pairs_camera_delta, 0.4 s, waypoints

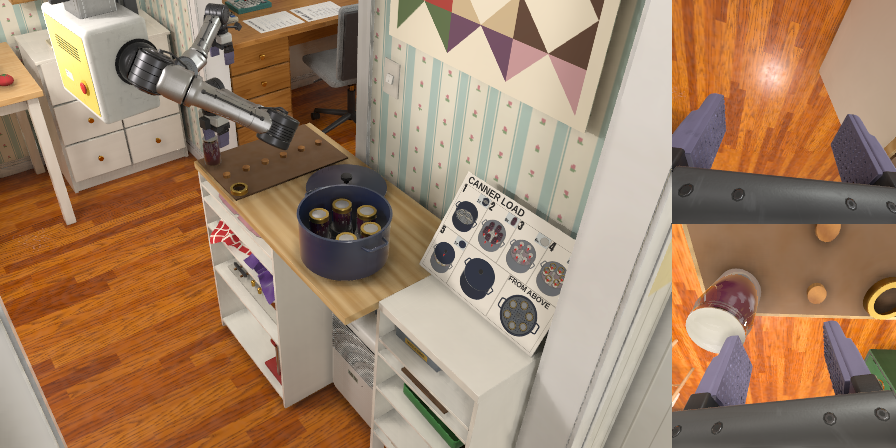R -398 -284 2163, 0 79 62, 73 42 -54, 64. L -451 -661 2566, 0 79 62, 66 46 -60, 94. Base. Camera 2083, 0 -79 -62

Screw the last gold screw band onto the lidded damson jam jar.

R: position x=+69 y=+120 z=-41 rotation rx=-0.4 ry=-22.5 rz=-17.4 | L: position x=+0 y=+0 z=+0 | base forward=+0 left=+0 turn_left=+0.0
